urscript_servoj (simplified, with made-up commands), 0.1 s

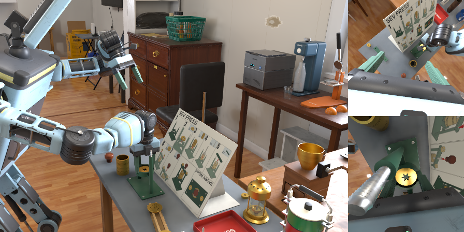R joints 93 8 -77 68 -113 92 -61, 556 -27 87, -1 -1 -100, 88 48 -1, 55. L joints 106 44 -51 121 -102 100 44, 486 169 387, 47 -23 -85, -44 -90 0, 110. Torso joints 437. Base. Camera 679 -1210 765, -1 94 -35, 100 2 2
right: servoj([1.6168, 0.1373, -1.3437, 1.1869, -1.9668, 1.6063, -1.0701])
right: rq_move(128)
left: servoj([1.8496, 0.7627, -0.8944, 2.1122, -1.7736, 1.7517, 0.7696])
left: rq_move(0)
set_torso([0.437])
set_base([0.000, 0.000, 0.0000])

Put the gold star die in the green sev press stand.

right: rq_move(98)
left: rq_move(60)
set_base([0.000, 0.000, -0.0001])
